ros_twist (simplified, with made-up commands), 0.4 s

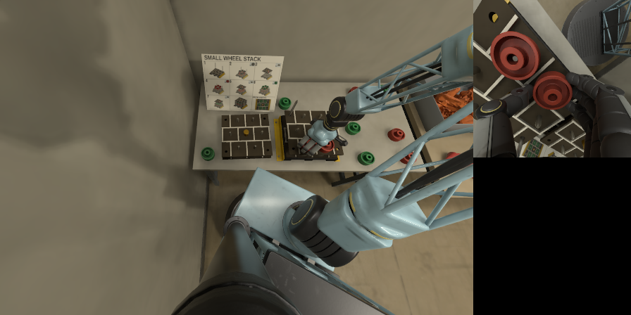R 445 52 134, -2 1 -100, -95 32 2, 68, tips 0 -46 176, 30 33 178, 0 46 178, -30 36 178. Base. Camera -12 228 868, 29 15 -95, 45 -89 0

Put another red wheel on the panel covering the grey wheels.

twist: {linear: {x: 0.000, y: 0.000, z: -0.012}, angular: {x: 0.00, y: 0.00, z: 0.00}}
gripper: {position: 0.065}
thumb: {thumb_x: 0.000, thumb_y: -0.061, thumb_z: 0.012}
index: {index_x: 0.000, index_y: 0.021, index_z: 0.004}
middle: {middle_x: 0.000, middle_y: 0.050, middle_z: 0.008}
ring: {ring_x: 0.000, ring_y: 0.031, ring_z: 0.005}
cmd_vel: {linear: {x: 0.000, y: 0.000}, angular: {z: 0.000}}
